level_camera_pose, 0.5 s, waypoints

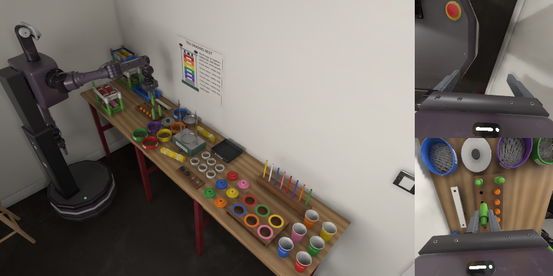R -414 1156 1782, 1 100 0, -73 1 -68, 19. L -1265 1708 1784, 0 100 0, -80 0 60, 110. Base. Camera 2101, 0 66 75, 100 0 0
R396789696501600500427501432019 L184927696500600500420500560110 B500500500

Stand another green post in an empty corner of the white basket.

R361771715501600500426500433000
